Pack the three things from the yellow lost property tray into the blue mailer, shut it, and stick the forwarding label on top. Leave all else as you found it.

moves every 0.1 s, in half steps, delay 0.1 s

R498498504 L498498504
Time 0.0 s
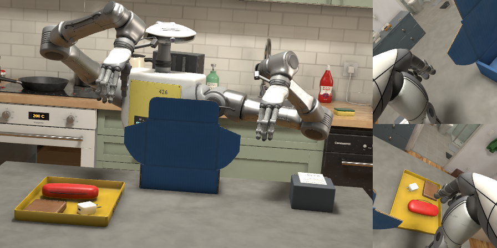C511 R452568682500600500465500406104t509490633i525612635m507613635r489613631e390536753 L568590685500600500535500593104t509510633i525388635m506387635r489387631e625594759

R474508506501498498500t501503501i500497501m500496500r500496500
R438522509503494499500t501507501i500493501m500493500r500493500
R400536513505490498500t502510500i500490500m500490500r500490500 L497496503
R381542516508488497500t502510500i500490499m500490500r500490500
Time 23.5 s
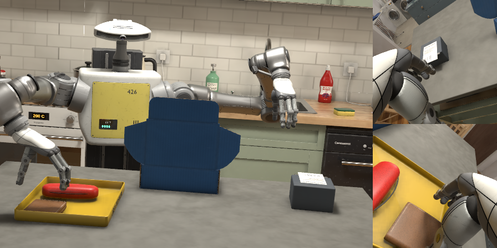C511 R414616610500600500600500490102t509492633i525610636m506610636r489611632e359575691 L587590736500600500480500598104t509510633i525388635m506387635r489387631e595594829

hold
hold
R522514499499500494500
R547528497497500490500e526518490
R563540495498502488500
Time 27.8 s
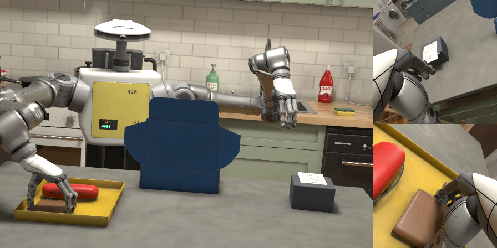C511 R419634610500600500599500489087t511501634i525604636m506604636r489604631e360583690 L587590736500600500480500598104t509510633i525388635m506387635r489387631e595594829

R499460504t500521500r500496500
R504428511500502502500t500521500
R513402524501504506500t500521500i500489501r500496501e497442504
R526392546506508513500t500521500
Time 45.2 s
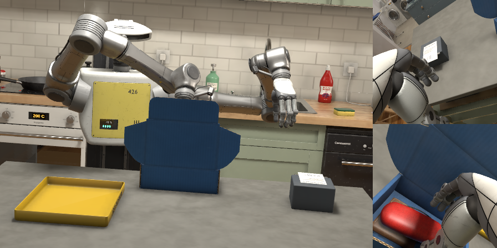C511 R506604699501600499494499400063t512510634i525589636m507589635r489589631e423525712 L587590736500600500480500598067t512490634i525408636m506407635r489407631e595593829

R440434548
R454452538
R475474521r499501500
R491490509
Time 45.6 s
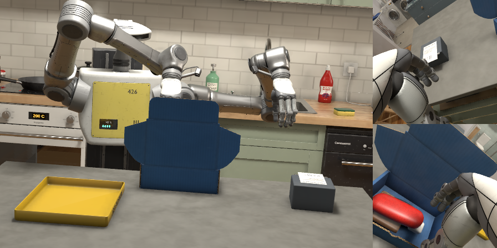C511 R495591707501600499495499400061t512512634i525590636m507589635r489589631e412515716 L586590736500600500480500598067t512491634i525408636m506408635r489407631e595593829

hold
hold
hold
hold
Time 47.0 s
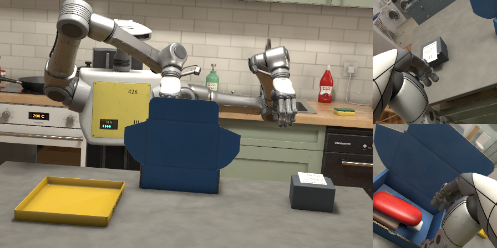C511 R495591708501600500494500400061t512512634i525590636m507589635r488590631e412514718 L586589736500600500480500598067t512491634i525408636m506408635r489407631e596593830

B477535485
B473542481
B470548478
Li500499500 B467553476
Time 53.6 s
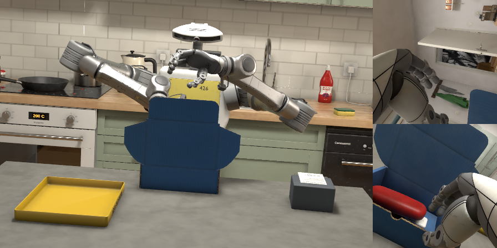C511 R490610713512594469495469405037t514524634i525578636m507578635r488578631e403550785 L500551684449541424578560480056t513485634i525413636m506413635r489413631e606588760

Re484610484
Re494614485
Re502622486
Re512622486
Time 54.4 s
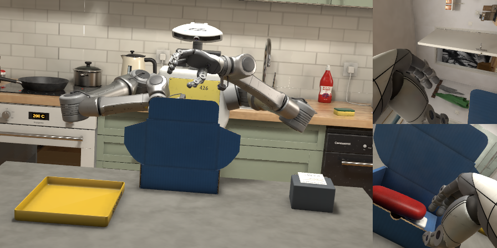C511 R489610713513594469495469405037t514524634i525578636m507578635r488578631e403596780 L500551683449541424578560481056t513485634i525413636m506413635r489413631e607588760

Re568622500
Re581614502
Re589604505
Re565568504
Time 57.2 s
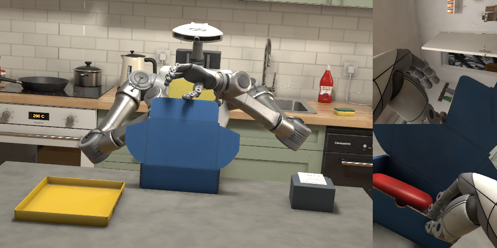C511 R489620711512594469495469405000t517541634i525556635m507557634r488556632e423635785 L498562691447531421574562475053t513483634i525413636m506413635r489413631e605605763

Rt501512496 L500526530484500520500t499506500
Rt501512496 L500524514480500521500
Rt501512496r500496498 L498522504481502523500t499506500
Rt501512496 L498524498479502525500t499507500
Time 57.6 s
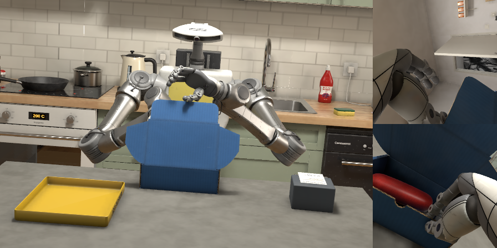C511 R489620712512594469495469405000t517541634i525556636m507557634r489556632e423635785 L499564697445515418567566467053t513482634i525413636m506413635r489413631e603621768

Rt500512496 L497532492477502527500t499508500
Rt500511496 L499538488475502529500t499509499
Rt500511496m500498498r500497499 L496548482481502523500t498510499
Rt500511496 L496550480488500516500
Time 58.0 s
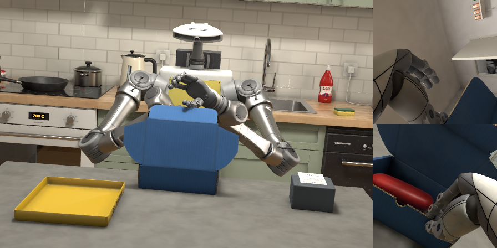C511 R489620711512594469495469405000t517541634i525556636m507557634r489555631e423635785 L499568697443493418556570456055t513485634i525413636m506413635r489413631e599633773

Rt500512496 L498552482
Rt500512496 L498556484502502502500
Rt500511496 L498542484509502493500
Rt500511496 L500528486516500486500t500503500
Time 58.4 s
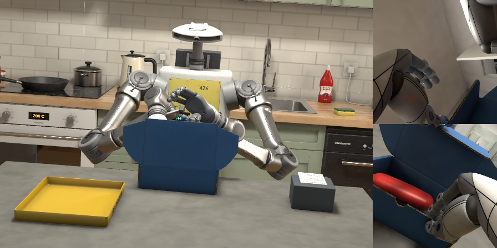C511 R489620711512594469495469405000t517541634i525556636m507557634r489555632e423635785 L499578693443490418553571454059t512488634i525413636m506413635r489413631e599637775

Rt500511496 L501516490518500482500t500502500
Rt500511496 L501516492520500481500
Rt500511496 L499518488522500479500t499504501
Rt500511496 L496518484525500477500
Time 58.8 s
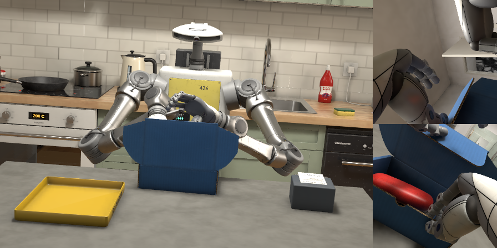C511 R489620711512594469495469405000t517541633i525556636m507557634r489555632e423635785 L499583690443507418562569463054t513484633i525413636m506413635r489413631e603632774

Rt500511496 L494518481527500477500
Rt500511496 L494516483525500477500
Rt500511496 Lt499506500
Rt500511496 L500502498505500495500
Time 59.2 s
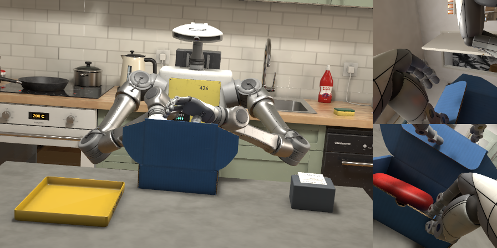C511 R489620711512594469495469405000t517541633i525556636m507557634r489555632e423635785 L498587687446530421573564475056t513485634i525413636m506413635r489413631e607621769

Rt500511496
Rt500511497m499498500
Rt500508498i499493498 L501494508t499507499i500498500m500498500r500498500
Rt500503499i500498499m500499500r500499500 L506482534t498510499i500495500m500495500r500495500e503514508
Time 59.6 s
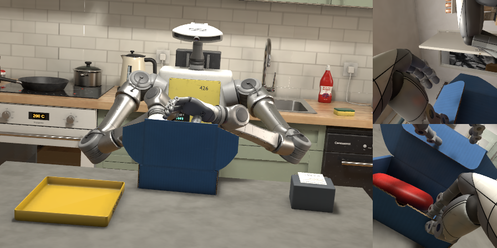C511 R489620711512594469495469405000t517541634i525556636m506557634r489555632e423635785 L498587687447531421573564476057t513486634i525413636m506413635r489413631e608619768

Rt500500499i499500500m501500500r500501500 L519468558502498500500e510528517
Rt500500499i499501499m501501499 L555468558509492507500t499507499
R500496502t500499500i500501500m500502500r500501500 L591474537516484514500
R500492502m500502499r500501500 L616488512523476519500
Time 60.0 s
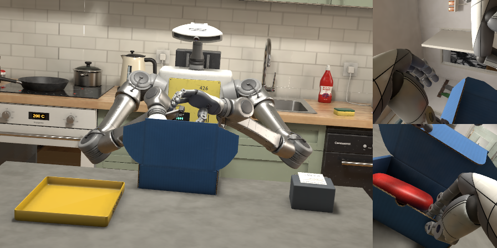C511 R489620711513594469495469405002t517540633i525558636m507558634r489556632e423635785 L506582696449533421572567481070t511494633i525408636m506408635r489408631e610624772

R500482502t500497500i500503500m500503500r500503500 L624494495525472521500t500499501
R498462502t499494500i500508499m500507500r500508499 L625498487527472521500t501495501
R492440499498500500500t498490500i500513499m500511501r500515500 L625498485527472521500t501494501
R459434491488496501500t498488501i500514500m500513502r500510499 L627500480527470521500
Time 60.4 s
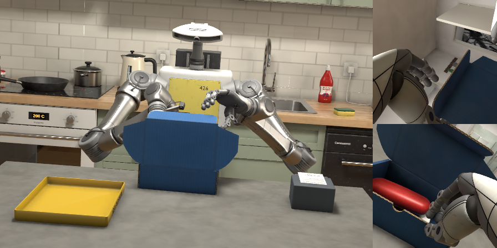C511 R489615711512594469495469405012t516535634i525564635m507563634r489562631e423633783 L531582695458541419563578507068t511493634i525408636m506408635r489408631e617634781

R423442481476492503500t498488500i500512500m500512501r500514500 L622504473527470523500e505528526
R394454475470490504500t498488500i500511500m500512500r500512500 L601510455529468523500
R384462472466488506500t498489500i500510500m499511500r500513500 L581518438531466524500
R381466466465488506500t498489500i500511500m499511500r500512500e408504570 L557524419531466522500
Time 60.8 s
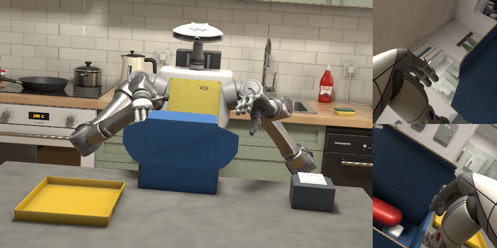C511 R473603706512588455501454411044t514520634i525580635m507580635r489580631e413629786 L555584687467551421545582534066t512490634i525408636m506408635r489408631e619639787

R386466458462488505500t498490500i500510500m500510500r500511500 L531526408529468521500
R398466440462486505500t499494500r500507500 L489512413518478516500
R412468424463486507500t500498500 L455496425509488509500
R435470411463488507500t500501500 L441486443
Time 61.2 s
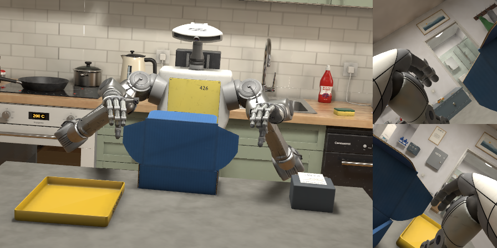C511 R452596695514575435512434426066t512509634i525591635m507591635r489592631e397629799 L559588670473561425526579555066t512490634i525408636m506408635r489408631e607639780

R460470406466490504500 L444486456
R504472413476492503500 L467490476
R539472425
R557476441494500501500
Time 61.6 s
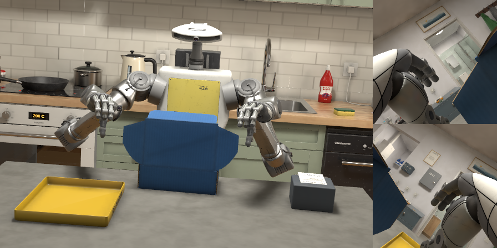C511 R446590676517562423519422441065t512510634i525592635m507592635r489592631e398627796 L549587662474561425526579556066t512490634i525408636m506408635r489408631e596634773

R553480453
R533490474
hold
hold
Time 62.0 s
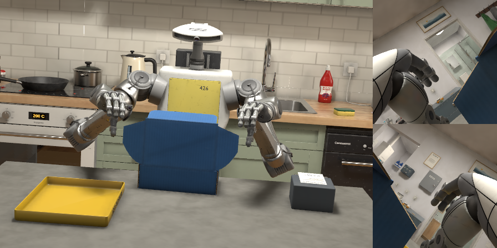C511 R454587667517561423519421442065t512510634i525592635m507592635r489592631e408624787 L550587662474561425525579556066t512490634i525408636m506408635r489408631e595635772

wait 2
L500498502
L502498502
L502498502
R502498504 L504500502
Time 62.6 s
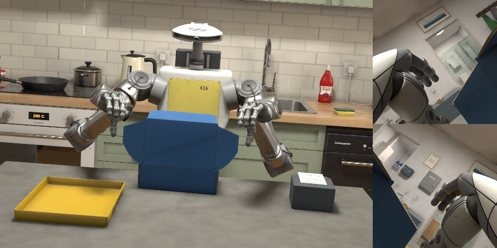C511 R455587667517561422518421442065t512510634i525592635m507592635r489592631e409625786 L550587662474561425525579556066t512490634i525408636m506408635r489408631e595635772

hold
hold
hold
R515496504500502500500 L480496498500502500500
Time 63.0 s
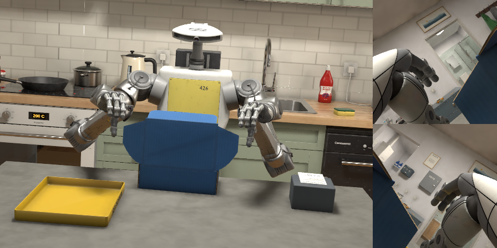C511 R455587667517561422518421442065t512510634i525592635m507592635r489592631e409625786 L550587662474561425525579556066t512490634i525408636m506408635r489408631e596635773

R527496507500504500500 L461496495500504500500
R529498509500504500500 L462498499500504500500
R520500512 L479500509
R514500518 L491500521
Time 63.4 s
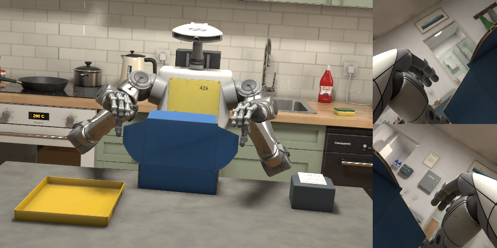C511 R459587668515561422517421441065t512510634i525592635m507592635r489592631e412626785 L544587661473561426527579555066t512490634i525408636m506408635r489408631e592634771

R513500527 L493500529
R514500535500502500500 L492500537500498500500
R519500540502504498500 L489498542502496500500
R531498541507506495500 L479498545508494501500
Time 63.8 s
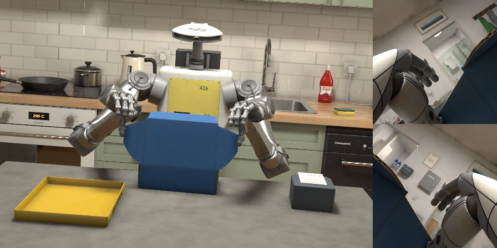C511 R461587673514561422517421441067t512508634i525592635m507592635r489592631e412629787 L543587666473561426527579555067t512492634i525408636m506408635r489408631e592637773

R541498535517508494500t501504500 L469498542519494504500t501496500
R545498525529508492500 L461498531529492505500t501495500
R546500513535506492500t501504500 L458500521535494504500t501495500
R533500504533498488500t501504500 L467500510535500506500
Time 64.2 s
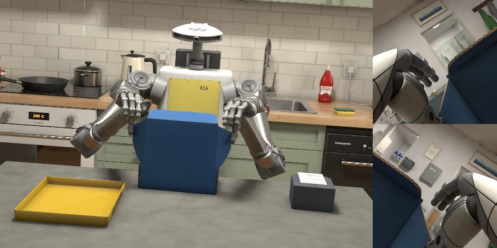C511 R467588680513569429512427432067t512509634i525592635m507592635r489592631e416629785 L538588673475569432523572565067t512491634i525408636m506408635r489408631e587637773

R518500498528492484500 L482500502531508510500
R509498495526490483500 L492498497528510513500
R509500495524486485500 L491498495528514511500
R517500494526474495500 L483502494526526501500
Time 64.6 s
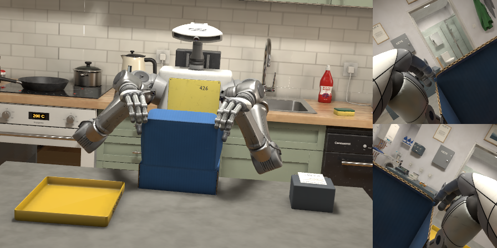C511 R472589680523581445508442419065t512511634i525592635m507592635r489592631e418622780 L533589674468580450522558579065t512489634i525408636m506408635r489408631e584630768

R523500491523460503500 L473500497523540491500
R530498496515452508500 L472498501513548488500
R527498505503454510500 L475500509503546490500
R519502520489472509500 L487504522487528494500t500499500
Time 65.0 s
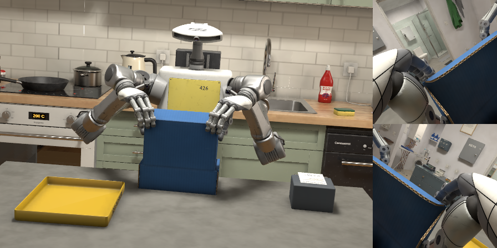C511 R477590679533588466530456415065t512511634i525592635m507592635r489592631e417612776 L528590674462588472544544578065t512489634i525408636m506408635r489408631e585619763

R510508533474490505500 L496508535474510499500
R505516544464498502500t500502500 L503514544462502505500
R504520548458500503500t500502501 L504520548458500505500
R506526548456500503500 L504526548456500505500i500501500
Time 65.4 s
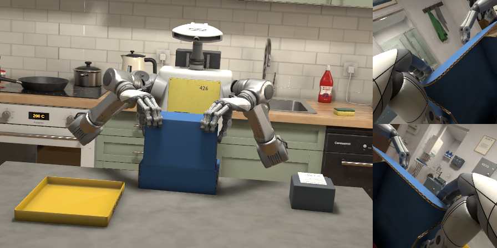C511 R479592684533584457543446428065t512510634i525592635m507592635r489592631e413618780 L526592680460584463555554564066t512490634i525408636m506408635r489408631e589626766

R505528544456500501500 L503528544456500505500
R505530540458500501500t500501500 L503530540458500505500e500586564
R506530534462502503500 L502530534462500505500e495576561
R505520522476502501500t500502499i500497500m500499500r500497500 L503520522476500503500i501502500
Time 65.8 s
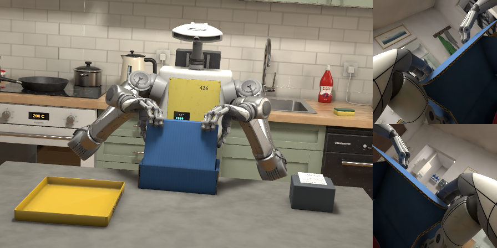C511 R480596692532568434544428447065t512511635i525592635m507592635r489592631e412636792 L527596687458568440553572545066t512490634i525408635m506408635r489408631e591644779

R503508510490500499500t500506499i500495500m500498500r500494500
Rt500508499i500494500m500497500
Rt500505500i500497500m500499500
Rt500505500i500496500m500497500r500496500 Li500502500
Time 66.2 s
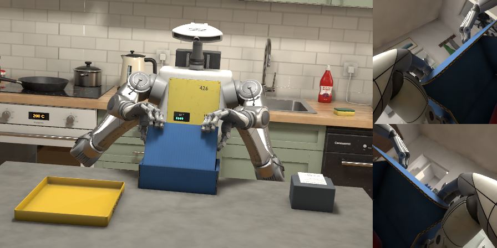C511 R480598694531560427544422455061t512512634i525590635m507590635r489587631e413642796 L527598690458561433552577537065t512490634i525408635m506408635r489408631e591650784

R500500502498500502500t500502500i500497500m500499500r500497500 L500500502498500498500t500500501i500501500m500499500r500499500
R496500502492494517500t500501500i500499500r500499500 L504500502488508485500t499504500i500496500m500495500r500495500
R493502507488486532500t500499500i500501500m500502500r500503500 L508500503480516472500t499505500i499495500m500495500r500495500
R494506515497486529500r500504500 L509506511491516475500t499504500i499495500m500496500r500496500
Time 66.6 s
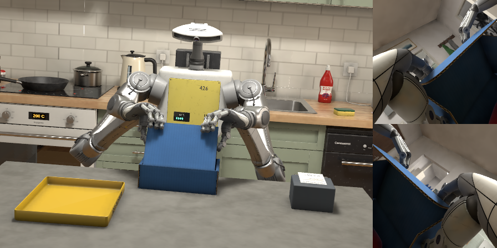C511 R480598694530560426548424457060t512512634i525590635m507588635r489584631e411641796 L528599690459561432556576534069t512492634i525407635m506407635r489406631e593649783

R497514525514492514500t500499500i500501500m500502500 L509512523510508485500i500497500
R499514528532496502500m500502500r500502500 L506512530531502492500i500499500
R501512528546498496500t500497500i500501500m500504500r500503500 L505510528546500494500i500501500
R503508524552500496500t499494500i501503500m500507500r500508500 L503508524554500495500t500499500i500501500
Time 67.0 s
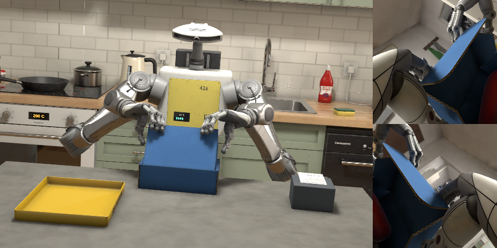C511 R479601698527569433560434456065t512511634i524594635m507590635r489588631e402632796 L529601693462569438567566533077t511496634i525402635m506403635r489402631e602644781

R502506520554500495500t499494500i501503500r500509500 L502506518556500495500
R501502512556500495500i501503501 L501502512556502495500
R501496506558500495500 L503496508558502493500i501502500
R502492504558502495500 L500492504558498493500
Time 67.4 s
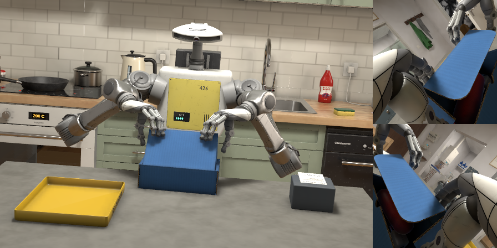C511 R479604703530588463558453434076t511505634i525599635m507597635r489597631e399620791 L530604698464588469569547555077t511495634i524401635m506403635r489402631e603634774

R502488502556504497500i500498500 L500490502556494493500e473436459
R502486500556506497500 L498488500554492493500i500503501
R502484498552508498500i500498500 L498486498551492492500
R502490500534506498500i500498500 L498490498535494494500i500503501
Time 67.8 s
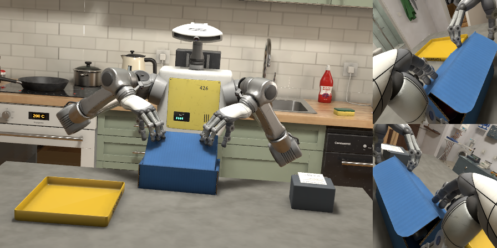C511 R480603704532595500555482419077t511505634i525599636m507597635r489598631e402607783 L530603700469595506569519570077t511495634i525402635m506403635r489402631e599620766

R502494502514502500500i500498500 Li500503500
Li499503500
hold
R500498502
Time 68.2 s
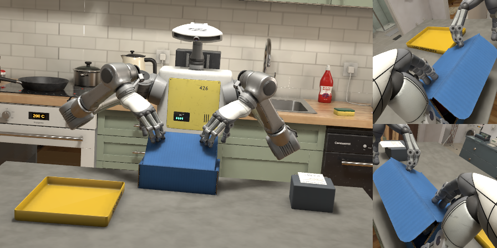C511 R480602705533593515553495415077t511505634i525598635m507598635r489598631e405602780 L529601700471593520567505574076t511495634i525403636m506403635r489402631e597614763

Li500502500
L502500502
Ri499499500
R500498502 Li499501500
L500500502
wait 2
R508496503508526503500t501503500i501497500m500497500r500497500 L493498505507478495500t500499500i501500500r500503500
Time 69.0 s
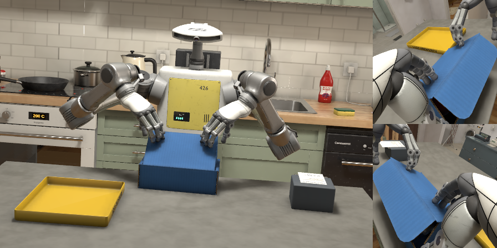C511 R480601704533593514553494415076t511505634i524597635m507597635r489598631e405602780 L530602700471594519567506574076t511495634i524403636m506402635r489402631e597615763

R517494506515550506500t501507500i501493500m500493500r500493500 L485494508513454490500t501496500r500507500
R523494507511560505500t502510500i500491500m500490500r500491500 L479494511509442493500t501492500i500499500r500509500
R523496505504558503500t502511500i500490500m499500500r500490500 L481496508503444496500t502490500r500510500
R516500500500538502500t501505500i500490500m500503500r500490500 L486500504500466498500t502490500r499500500
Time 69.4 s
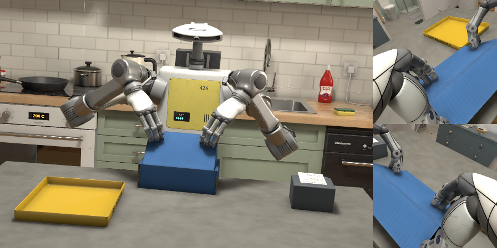C511 R483601705534593510523502403061t512512634i525589635m507591635r489590631e406600779 L526601701469594516541498591070t512489634i525403636m506402635r489409631e595615763

R508502497496514500500t499497500i500489500r500497500 L494500499498488500500t502491500r500499500
R502506500488502501500t500505500i500499500m500495500 L498504498490498501500t500499500i500502500m500501500r500497500
R502508504478500503500t500507500i500501500m500493500r500499500 L498504500480500502500t500497499i500504500m500502500
R502508504472500503500t500508500i500501500m500493500 L498506504472500503500t500496499i500505500m500504500r500501500
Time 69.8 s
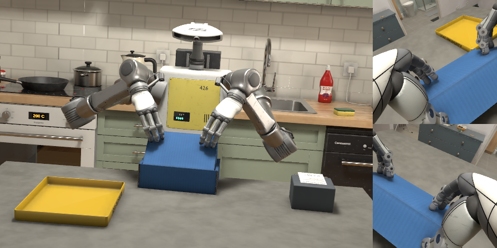C511 R484601704534594500511497401054t513516634i525580636m507592635r489585631e407601779 L525602700468594508531503595064t513484634i525404635m506403635r489409631e594617763

R502508504470498504500t500507500i499498500m500496500 L500508504468500504500t500495499i500505500m500504500r500501500
R502508502470498504500t500507499i499497499m500496500r500499500 L500508504468500504500t500494500i500505500m500504500r500501500
R502508502470498504500t500506499i500496499m500496500 L500508502470502504500t500494500i500505500m500504500r500501500
R502508502472500501500t500505499r500499500 L498506502472502503500t500496500m500504500
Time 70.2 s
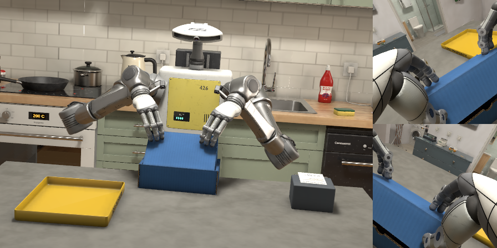C511 R484602703532593481511476403043t514523634i524579635m507585635r489584631e404608782 L525603700465593488531524592052t514478634i525410635m506408635r489409631e597625768

R502508502472500501500t500504500i500496500m500497500r500499500 L498506500472500501500t500496500i500503500m500504500
R502508500472500503500t500504500 L498506500470500504500t500496500i500503500m500504500r500501500
R502508500472498503500t500504500i500496500m500498500r500499500 L498506500470500504500i500503500
R502506500482498502500t500504500i500496500m500498500r500499500 L500504500474500503500t500496499i500503499m500503499
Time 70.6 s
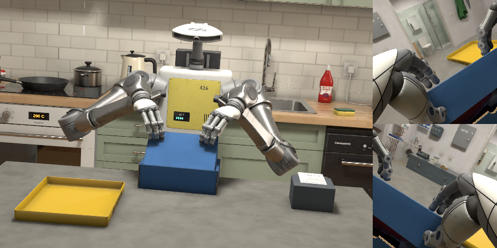C511 R484603703530588463512458410037t515526634i525577635m507582635r489583631e403615786 L524604699464588469531543585044t515474634i525415636m506413635r489410631e600632772

Rt499503500i500495500m500498500 L500502500482500502500t500496499i500503499m500503499r500501500
R502502500t499504499i500495499m500498499r500499500 Lt500496499m500503500
Rt499504499i500494499m500498500 Lt500497499i500501500r500501500
Rt499504499m500498500r500499500 Lt500497499i500501500r500501500
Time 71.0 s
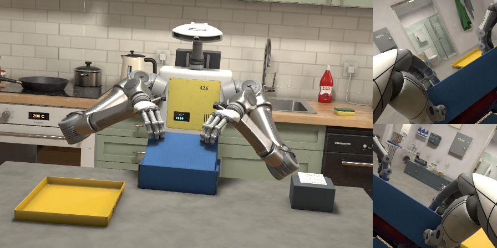C511 R485604702530586458512453412034t515527634i525576635m507579635r489582631e403618787 L524604698463584460530552580038t515472633i525418635m506416635r489411631e601638776

Rt499504499r500499500 L500498502t500497500i500501501m500501500
Rt499504499 L500498502498500500500t500497500i500501500r500501500
Rt499504499r500499500 Lt500497500i500501500
Rt499503500i499496499 Lt500496500i500502500m500502500r500501500
Rt499501500r500499500 Lt500496500
